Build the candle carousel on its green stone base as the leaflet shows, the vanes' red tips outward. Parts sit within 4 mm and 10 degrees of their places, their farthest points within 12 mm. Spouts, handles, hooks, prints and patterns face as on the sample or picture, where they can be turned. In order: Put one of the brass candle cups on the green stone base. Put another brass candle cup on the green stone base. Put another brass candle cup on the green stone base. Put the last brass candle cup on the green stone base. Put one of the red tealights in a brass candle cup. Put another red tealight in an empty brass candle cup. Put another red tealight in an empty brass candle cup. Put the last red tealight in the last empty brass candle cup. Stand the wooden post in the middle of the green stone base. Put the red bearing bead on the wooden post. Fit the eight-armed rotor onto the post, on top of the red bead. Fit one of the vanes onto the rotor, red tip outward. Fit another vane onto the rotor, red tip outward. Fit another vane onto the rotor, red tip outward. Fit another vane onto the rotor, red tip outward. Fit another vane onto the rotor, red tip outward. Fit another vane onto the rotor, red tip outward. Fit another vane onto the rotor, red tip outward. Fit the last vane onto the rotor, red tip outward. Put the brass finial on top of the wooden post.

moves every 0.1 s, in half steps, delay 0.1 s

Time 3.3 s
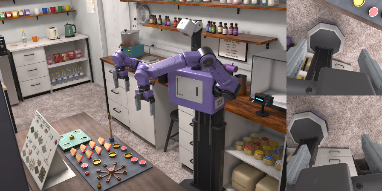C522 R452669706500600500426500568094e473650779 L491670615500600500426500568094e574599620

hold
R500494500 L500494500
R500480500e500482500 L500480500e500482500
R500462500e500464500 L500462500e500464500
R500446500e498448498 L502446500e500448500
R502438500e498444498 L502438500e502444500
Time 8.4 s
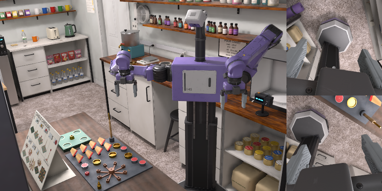C522 R469655634500600500401500516094e446636702 L609656586500600500400500491094e668579646

B500500586
B500500587
B500500587
B500500586
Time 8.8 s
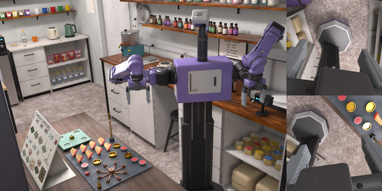C522 R489655608500600500400500491094e449636668 L636656597500600500406500467094e678579670

B500500585
B500500583
B500500579
R500500502 B500500576
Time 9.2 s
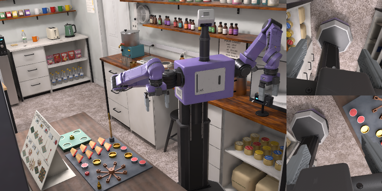C522 R514655588500600500406500467094e461636637 L659656614500600500417500444094e682579694

B500500572
B500500568
B500500563
B500500558
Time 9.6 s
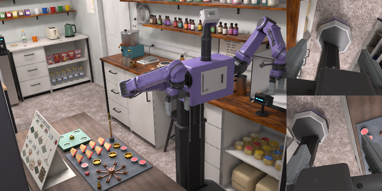C522 R538655577500600500415500448094e475636614 L675656632500600500430500428094e681579715

B500500552
B500500545
B500500539
R498500500 B500500533
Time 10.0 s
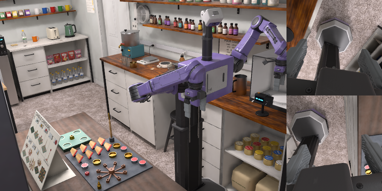C522 R557655572500600500423500436094e488636600 L684656647500600500442500419094e677579729

B500500526
R498500502 L498500498 B500500518
B500500511
R496500501 B499500505
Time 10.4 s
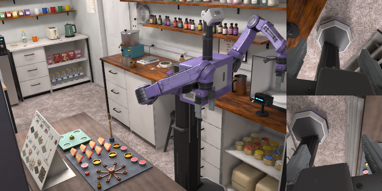C522 R566655571500600500428500431094e494636595 L687656654500600500447500415094e675579734

B491500501
B478500499
B463500499
B451500500
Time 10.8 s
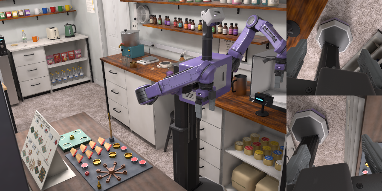C522 R563656573500600501428500430094e488636601 L685657657499600501448500415094e669579740

B443500500
B439500500
B439500500
B444500501
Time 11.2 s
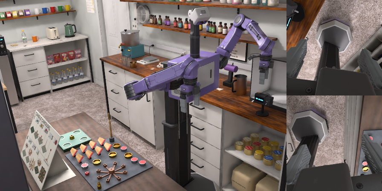C522 R544655593500600500428500430094e471636619 L666656676500600500448500415094e652579758

B453500501
B465500500
L505502495 B479500500
B492500498
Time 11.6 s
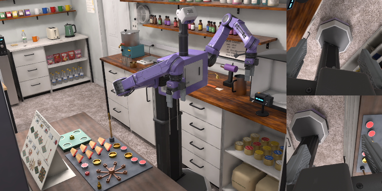C522 R531655606500600500428500430094e460636630 L653655690500600500448500415094e641579770

B500500491
B502500478
B501500464
R493498503 L494496501 B500500452
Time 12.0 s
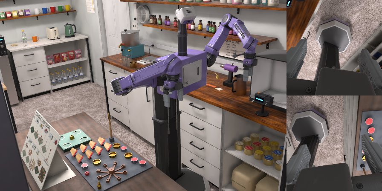C522 R528655606500600500426500433094e454636635 L652656685499600500444500417094e643579764

B499500442
R494498501 B499500434
B500500428
R500500498 B500500424
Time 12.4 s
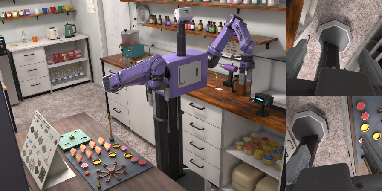C522 R504655612500600500415500447094e437636655 L641656668500600500431500428094e647579745

L500502498 B500500422
B500500422
R497500504 B500500425
B500500430
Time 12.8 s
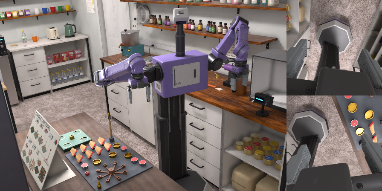C522 R478655625500600500405500468094e422636682 L623656647500600500416500445094e647579722

B500500437
B500500446
R504500499 B500500457
B500500469
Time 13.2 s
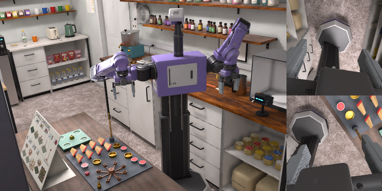C522 R459655639500600500401500485094e415636703 L607656635500600500408500461094e643579706

L504500501 B500500482
L504500501
R504498499
L504500501
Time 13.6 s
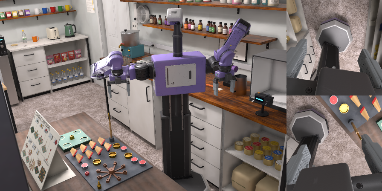C522 R455655643500600500401500490094e414636707 L602656633500600500406500466094e643579703

hold
hold
R498500500
hold
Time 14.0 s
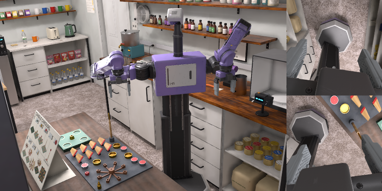C522 R456655642500600500401500490094e415636706 L603656633500600500406500465094e643579703

hold
hold
R482500496500496500500
R462500494498492502500
R439498490495480503500
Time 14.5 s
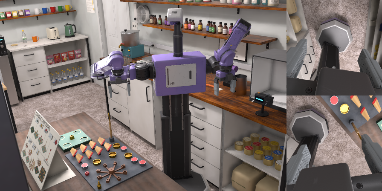C522 R454655642500600500401500488094e415636707 L603656633500600500406500465094e643579703

R427498489493468505500
R423498486493458507500
R423500486492454509500
R424500484492454511500
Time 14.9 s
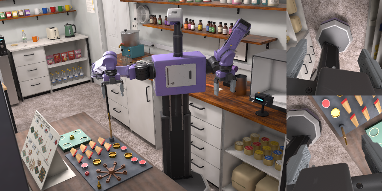C522 R443655640498600496404497471094e414637712 L603656633500600500406500465094e643579703

R426500485494454511500
R423498486493454513500
R423498486493452513500
R423498486493452513500
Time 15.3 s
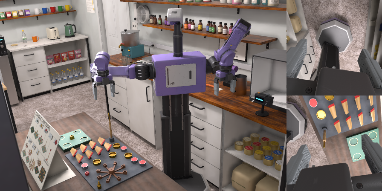C522 R431655638494599492414491450094e414639714 L603656633500600500406500465094e643579703

R425498487493454513500
R425498487495454513500
R426498485495454515500
R424498484497454516500
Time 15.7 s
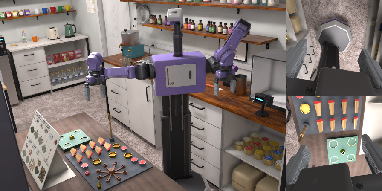C522 R417654635490598485434482427094e415643715 L603656633500600500406500465094e643579703

R424498484496454518500
R423498486496454518500
R425498487496454518500
R425498487496454518500
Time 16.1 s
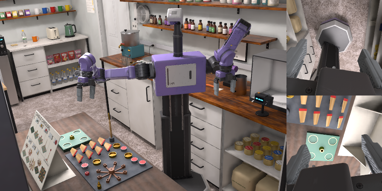C522 R404654633486597480458476413094e415646715 L603656633500600500406500465094e643579703

R426498485498454518500
R426498485498454520500
R426498485498454520500
R425498487500456520500
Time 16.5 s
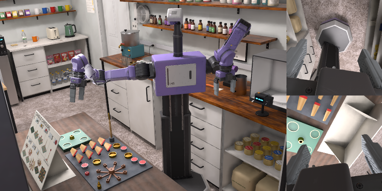C522 R392654630482595475485472405094e415648713 L603656633500600500406500465094e643579703

R423496486500456522500
R423496486500456522500
R424496484500456522500
R426496485501456523500
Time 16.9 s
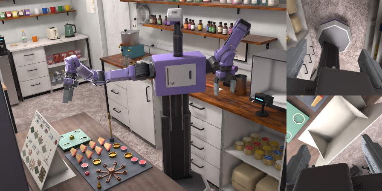C522 R380654628479593470510472405094e415649711 L603656633500600500406500465094e643579703

R426496485501456525500
R425496487501458525500
R425498487501458525500
R423496486501458525500
